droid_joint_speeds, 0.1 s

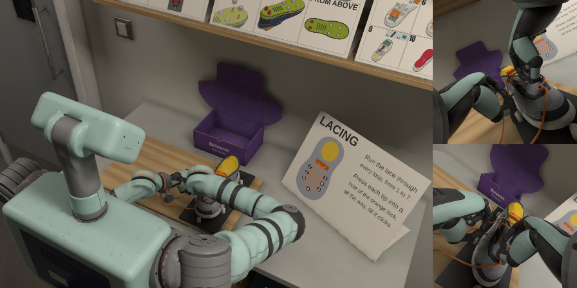R joints 63 29 -76 101 53 -89 126, 465 14 98, 2 21 -98, 100 -7 1, 0, tips 15 33 90, 16 46 91, 5 37 62. L joints 9 15 -27 109 18 -53 51, 472 63 85, 34 -41 -85, -92 6 -40, 0, tips 16 -33 91, 16 -45 92, 5 -38 52. Torso joints 359. Base. Camera -366 -492 1150, 66 37 -65, 49 -87 0

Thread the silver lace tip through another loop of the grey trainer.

[-0.04, -0.03, -0.02, -0.06, -0.07, 0.06, -0.02, 0.99, 0.000, -0.023, -0.002, 0.000, 0.021, -0.001, 0.000, 0.000, 0.000, -0.01, -0.07, -0.03, -0.01, -0.07, -0.02, 0.01, 1.00, 0.000, 0.000, 0.000, 0.000, 0.000, 0.000, 0.000, 0.000, 0.000, 0.000, 0.000, 0.000, 0.00]
